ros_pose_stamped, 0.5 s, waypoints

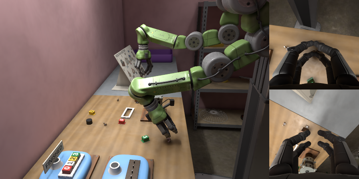R 530 -237 175, 0 0 -100, -80 -60 0, 19, tips 19 -17 146, 18 18 146, -18 18 147, -18 -18 147. L 294 211 47, -53 -14 -84, -26 97 0, 0, tips 18 5 147, 18 -8 147, -18 -6 147, -18 6 147. Base. Camera 214 987 563, 28 -89 -37, -96 -28 -4
right_pose: {position: {x: 0.5295, y: -0.2370, z: 0.1746}, orientation: {x: -0.895, y: 0.447, z: 0.000, w: 0.001}}
right_gripper: {position: 0.0191}
right_thumb: {thumb_x: 0.0188, thumb_y: -0.0175, thumb_z: 0.1464}
right_index: {index_x: 0.0184, index_y: 0.0176, index_z: 0.1465}
right_middle: {middle_x: -0.0184, middle_y: 0.0178, middle_z: 0.1465}
right_ring: {ring_x: -0.0184, ring_y: -0.0179, ring_z: 0.1466}
left_pose: {position: {x: 0.2937, y: 0.2111, z: 0.0468}, orientation: {x: 0.124, y: -0.950, z: 0.037, w: 0.283}}
left_gripper: {position: 0.0000}
left_thumb: {thumb_x: 0.0179, thumb_y: 0.0045, thumb_z: 0.1466}
left_index: {index_x: 0.0184, index_y: -0.0079, index_z: 0.1465}
left_middle: {middle_x: -0.0184, middle_y: -0.0061, middle_z: 0.1474}
left_ring: {ring_x: -0.0184, ring_y: 0.0060, ring_z: 0.1474}
base: {forward: 0.0000, left: 0.0000, turn_left: 0.000}

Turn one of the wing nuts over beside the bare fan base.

right_pose: {position: {x: 0.5296, y: -0.2369, z: 0.1746}, orientation: {x: -0.895, y: 0.447, z: 0.000, w: 0.000}}
right_gripper: {position: 0.0193}
right_thumb: {thumb_x: 0.0187, thumb_y: -0.0176, thumb_z: 0.1463}
right_index: {index_x: 0.0184, index_y: 0.0185, index_z: 0.1462}
right_middle: {middle_x: -0.0184, middle_y: 0.0182, middle_z: 0.1466}
right_ring: {ring_x: -0.0184, ring_y: -0.0182, ring_z: 0.1467}
left_pose: {position: {x: 0.2868, y: 0.2098, z: 0.0335}, orientation: {x: 0.124, y: -0.951, z: 0.037, w: 0.282}}
left_gripper: {position: 0.0003}
left_thumb: {thumb_x: 0.0179, thumb_y: 0.0011, thumb_z: 0.1453}
left_index: {index_x: 0.0184, index_y: -0.0031, index_z: 0.1446}
left_middle: {middle_x: -0.0184, middle_y: 0.0007, middle_z: 0.1445}
left_ring: {ring_x: -0.0184, ring_y: -0.0008, ring_z: 0.1446}
